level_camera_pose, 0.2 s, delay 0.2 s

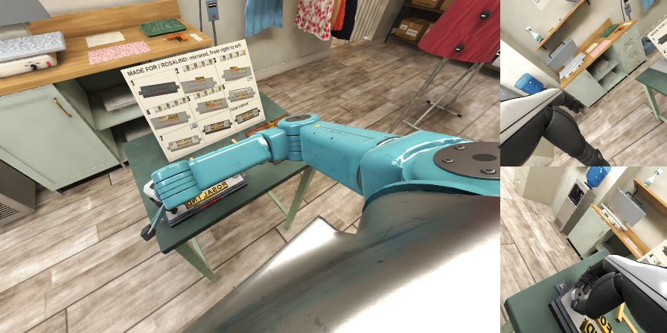R -221 476 233, -1 100 0, -80 -1 61, 18, tips 15 30 124, 24 62 126, 6 63 125. L -551 100 59, 0 100 0, 61 0 -79, 96, tips 15 12 123, 21 -106 124, 4 -106 125. Base. Head -38 52. Camera 520, 0 79 62, 100 0 0
R445619308499600500420499561018t500500500i500500500m500500500 L362525265500600500561500421096t500500500i500500500m500500500 B500500500 E500500

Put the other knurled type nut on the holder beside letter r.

R445619308500600500475500597003t503513497i499492498m500495498 E501500
